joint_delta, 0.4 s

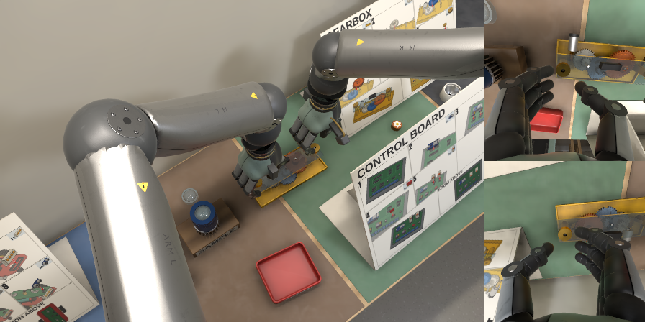R joints 94 9 -122 69 -61 15 46, 611 -84 100, 0 1 -100, -29 96 1, 32, tips 0 -26 145, 23 24 146, 0 24 146, -23 24 146. L joints 100 10 -129 88 -53 11 -84, 542 69 97, 0 0 -100, 30 -95 0, 32, tips 0 25 145, 23 -24 147, 0 -24 147, -23 -24 147. Torso joints 813. Base. Camera 157 172 961, 45 -7 -89, -25 -97 -5

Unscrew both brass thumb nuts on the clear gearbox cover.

R477477467463534513454501t500500500i500500500m500500500r500501500 L446506554453447475768501t500500500i500500500m500500500r500500500 T502 B500500500
